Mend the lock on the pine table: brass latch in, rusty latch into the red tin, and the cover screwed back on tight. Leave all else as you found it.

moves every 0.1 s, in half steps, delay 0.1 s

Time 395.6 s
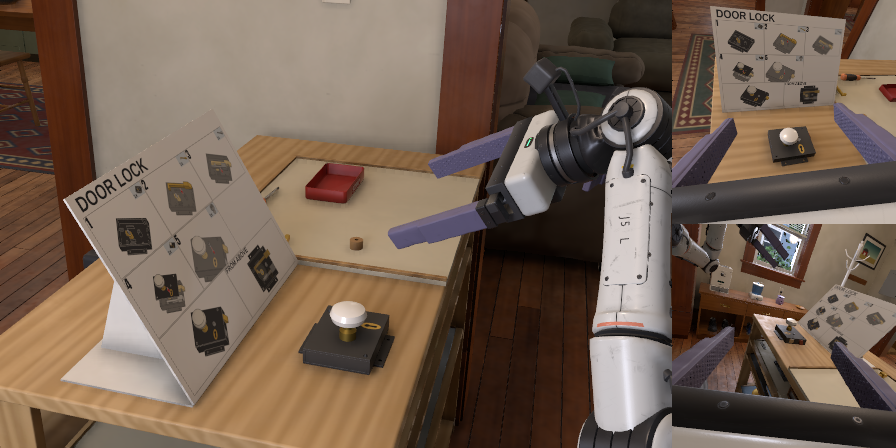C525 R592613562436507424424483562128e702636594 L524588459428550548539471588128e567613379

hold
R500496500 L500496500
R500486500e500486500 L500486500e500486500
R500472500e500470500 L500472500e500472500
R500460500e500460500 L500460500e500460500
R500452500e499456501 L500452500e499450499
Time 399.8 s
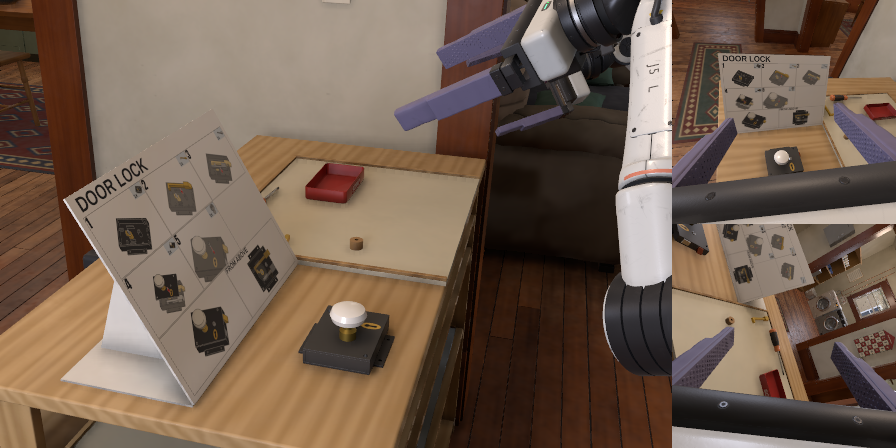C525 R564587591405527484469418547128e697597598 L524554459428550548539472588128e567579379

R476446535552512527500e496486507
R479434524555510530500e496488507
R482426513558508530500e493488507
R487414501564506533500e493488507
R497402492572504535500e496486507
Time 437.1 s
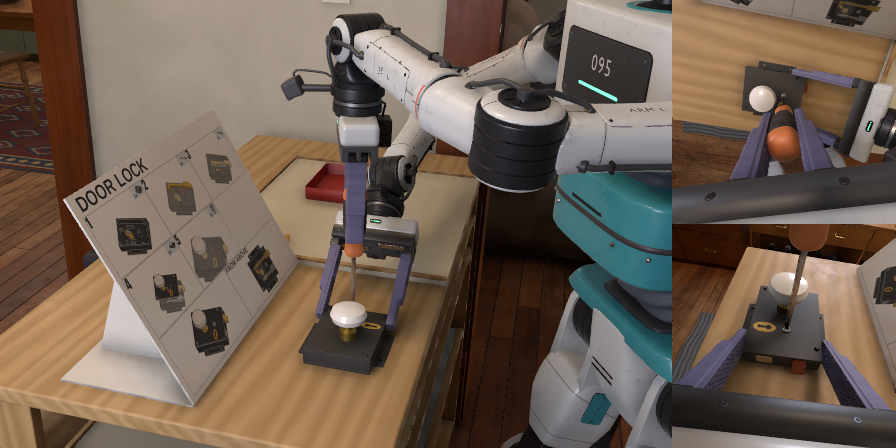C525 R509652496479557421403500526095e555594615 L508616493500600500495500600029e545559428

L501508499500452500500
L501506499500408500500e500502497
L501506499500388500500
L501506499500386500500
L501506499500386500500e500502497
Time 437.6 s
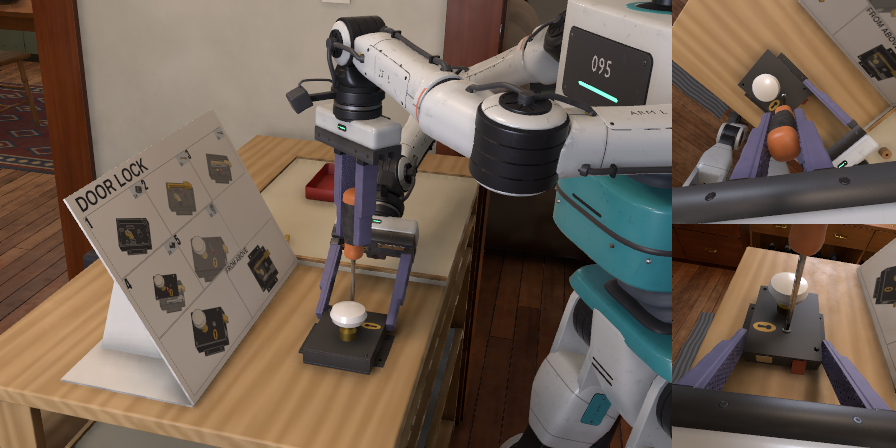C525 R509652496479558421404500526095e555594615 L508616492500600500425500566029e545560428

L501506499500384500500
L501506499500384500500
L501506499500386500500
L501506499500386500500
L501506501499384499500e500502503
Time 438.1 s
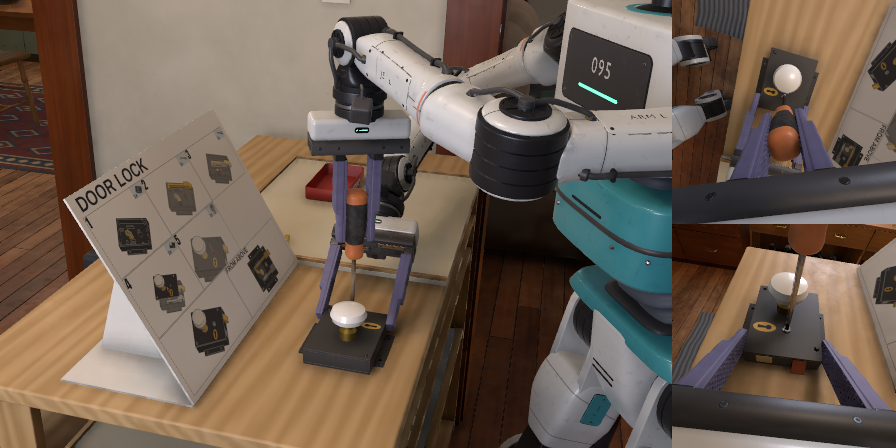C525 R509652496479558421404500526095e555595615 L508616492500600500407500464029e545561428

L501506501499384499500
L501506501500384500500
L501506499500386500500
L500506500500386500500e500504500
L500506500500384500500
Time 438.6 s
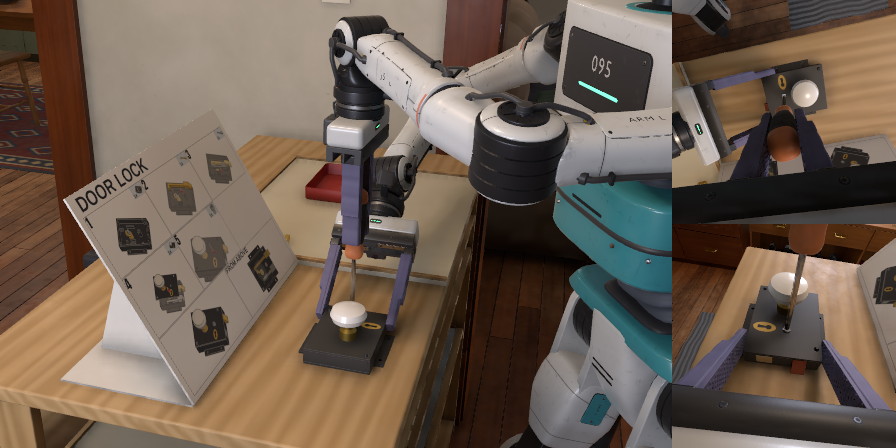C525 R509652496479558421404500526095e555595615 L508616493500600500489500401029e545562428

L500506500500384500500
L500506500500384500500
L499506501500384500500e500506503
L499506501500386500500
L499506501500386500500
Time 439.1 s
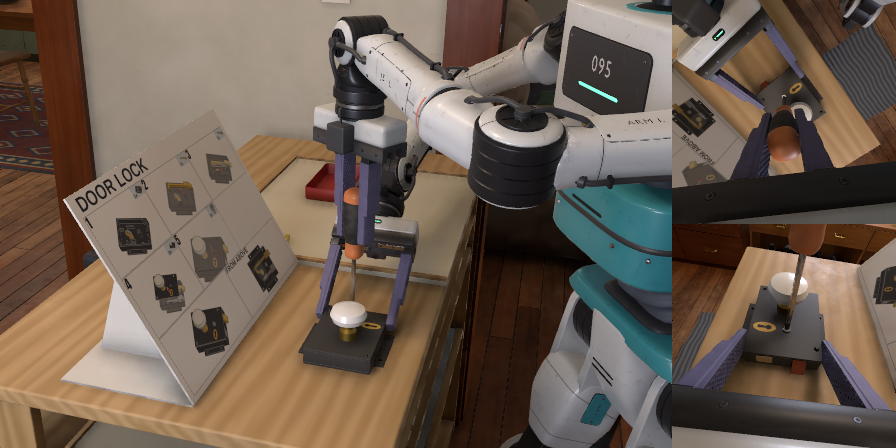C525 R509652496479558421403500526095e555594615 L508616493500600500584500445029e545563429

L500506500500384500500e500506500
L499504499500392500500
L499496499500434500500
L500486500500484500500
L500484500500544500500
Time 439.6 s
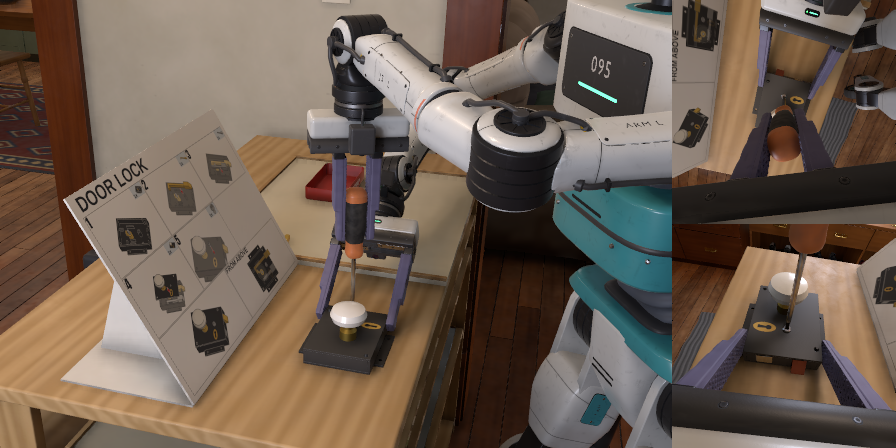C525 R509652496479558421403500526095e555595615 L508614493500600500599500513029e545564430

L501488499500592500500e499470496
L501494499501610499500e499466490
L501498499501612499500
L501500499500612500500
L501500499500614500500
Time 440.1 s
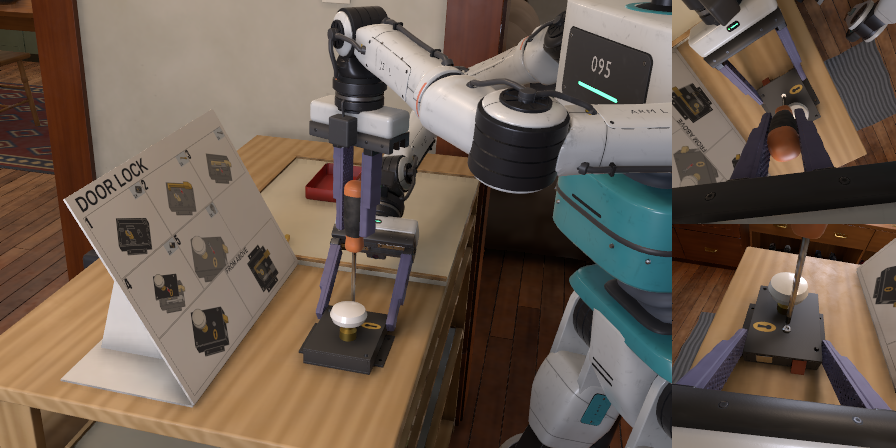C525 R509652496479558421404500526095e555595615 L508613493500600500565500424029e545559428

L500500500500614500500e499496501
L500500500500614500500
L500500497500614500500
L500500497500612500500
L499500499500612500500e499494501
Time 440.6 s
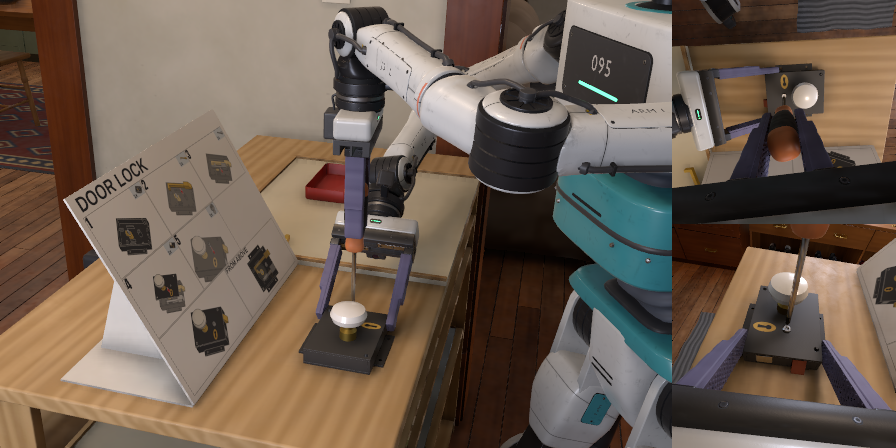C525 R509652496479557421403500526095e555594615 L508613492500600500463500407029e545559428

L499500499500614500500
L499498499500614500500
L499500499500614500500
Re499500501 L497500500500614500500e500494500
L499500501500614500500
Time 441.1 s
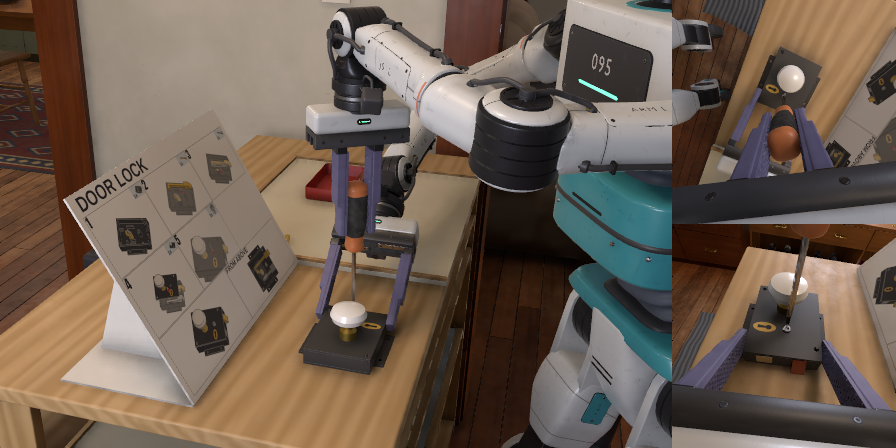C525 R509652496479557421404500526095e555594615 L508613492501600500400501491029e545558428

L499498501500614500500
L499498501501614501500
L500500500501612501500
L500500500500612500500e501494499
L499500501500614500500
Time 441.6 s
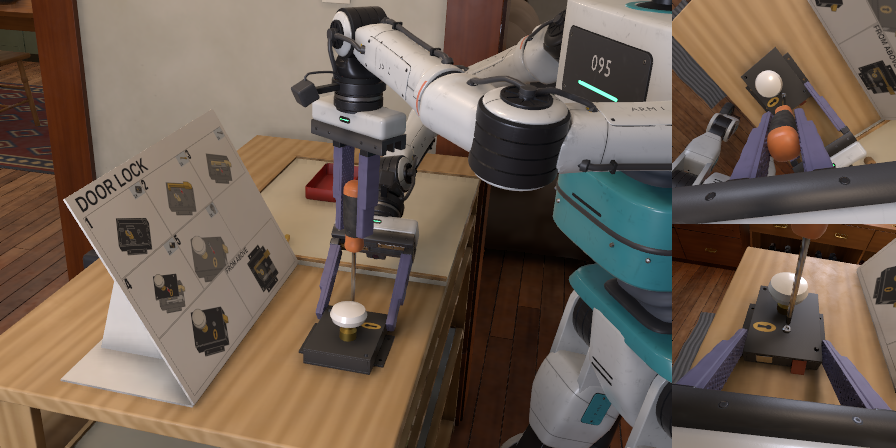C525 R509652496479557421403500526095e555594615 L508613492500600500446500584029e545558428

L499498501500606500500
L500498500500566500500
L500500500
hold
L500500500500500500500
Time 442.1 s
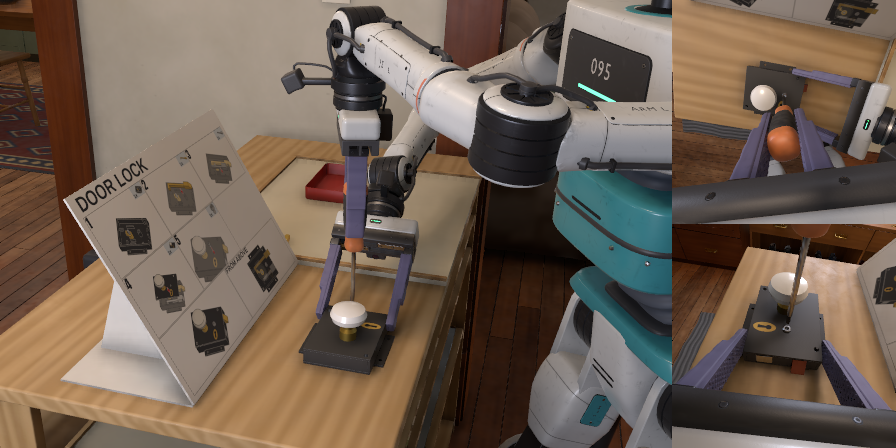C525 R509652496479557421403500526095e555595615 L508613492500600500494500600029e545558428

hold
L500504500
L500508500
L501510501501502499500
L500510500
L500512500500500500500
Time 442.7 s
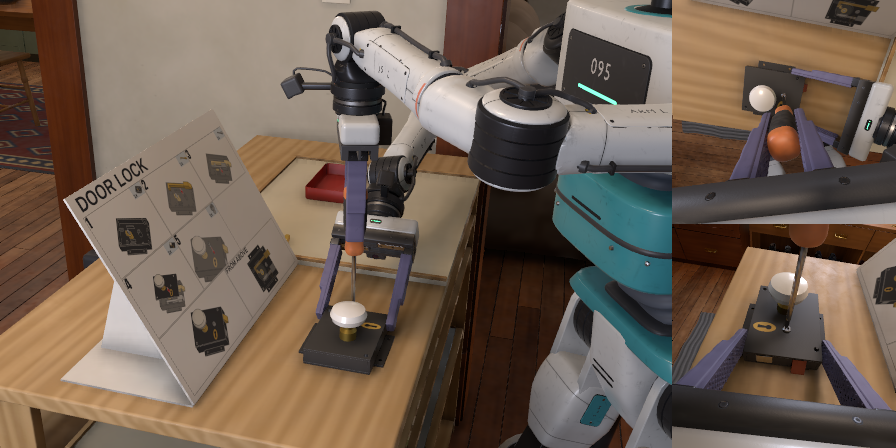C525 R509652496479557421403500526095e555595615 L508615493501600500495500600029e545559428

L500512500500492500500
L501508499500452500500e500498497
L501508499500408500500e500500500
L501508499500390500500e500502497
L501506499500388500500
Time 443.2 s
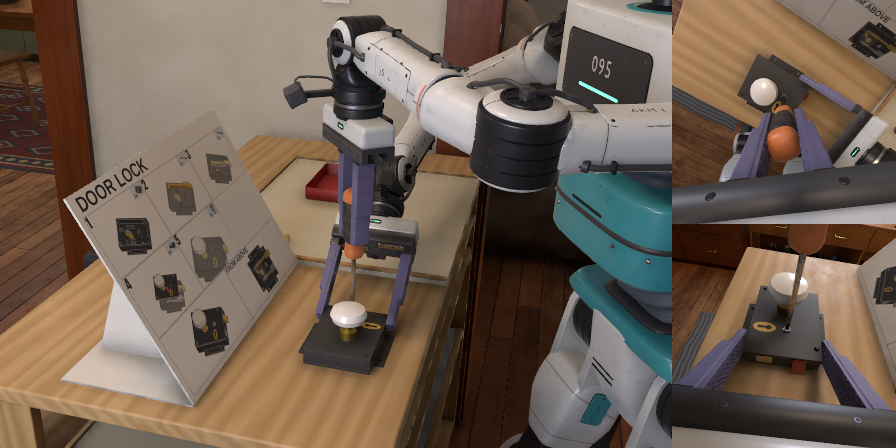C525 R509652496479557421403500526095e555594615 L508615492500600500442500581029e545559428

L501506499501388499500
L501506499501386499500
L501506499500386500500
L501506499500388500500e499502501
L500506500501386499500
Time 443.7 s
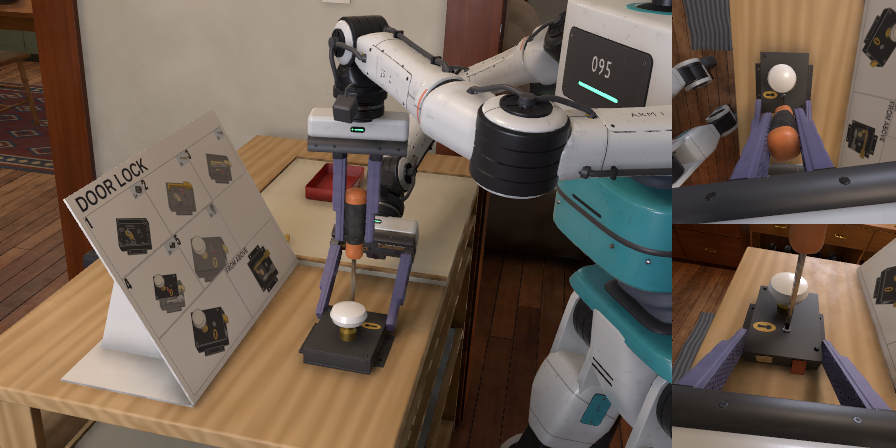C525 R509652496479557421403500526095e555594615 L508615492500600500401500488029e545560428

L500506500501386499500
L501506501500386500500
L501506501500386500500e500504500
L501506501500388500500
L500506500501388499500
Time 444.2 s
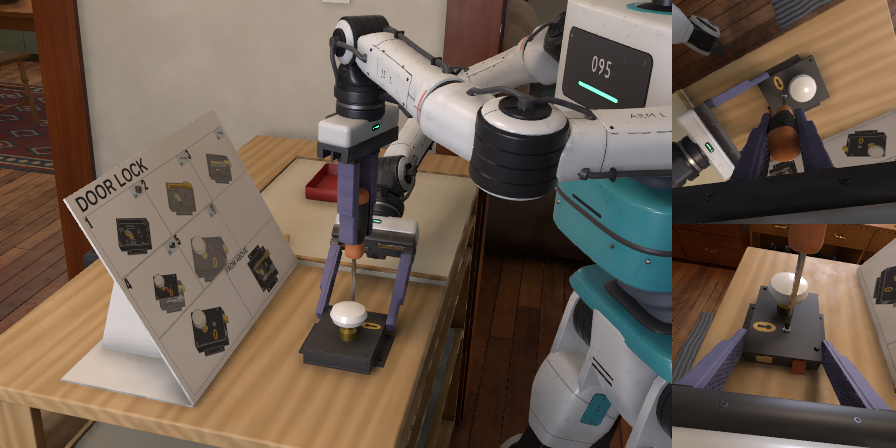C525 R509652496479557421403500526095e555594615 L508615492500600500464500407029e545561428

L500506500501386499500e499502501
L500506500500386500500
L501506501500386500500
L499506501500386500500
L499506501501386499500
